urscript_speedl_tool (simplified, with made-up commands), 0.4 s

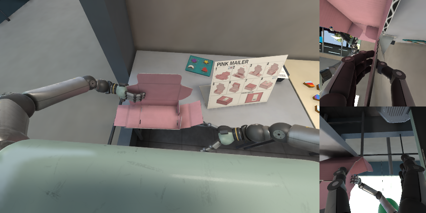R 230 653 167, -79 61 9, -8 4 -100, 126, tips 0 -75 145, 23 74 147, 0 74 146, -23 74 146. L -101 596 398, 98 18 -12, 10 14 99, 0, tips 0 9 143, 23 -4 144, 0 -6 147, -23 -8 147. Base. Head 4 62. Camera 726, 0 88 47, 100 0 0

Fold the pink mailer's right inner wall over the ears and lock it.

right: speedl(in_tool([0.078, -0.125, 0.027, 0.06, 0.04, -0.01]), a=5)
right: rq_move(0)
right: set_thumb([0.000, 0.000, 0.000])
right: set_index([0.000, 0.000, 0.000])
right: set_middle([0.000, 0.000, 0.000])
right: set_ring([0.000, 0.000, 0.000])
left: speedl(in_tool([0.000, 0.000, 0.000, 0.00, 0.00, 0.00]), a=5)
left: rq_move(255)
left: set_thumb([0.000, 0.000, 0.000])
left: set_index([0.000, 0.000, 0.000])
left: set_middle([0.000, 0.000, 0.000])
left: set_ring([0.000, 0.000, 0.000])
set_base([0.000, 0.000, 0.000])
set_head([0.00, 0.00])
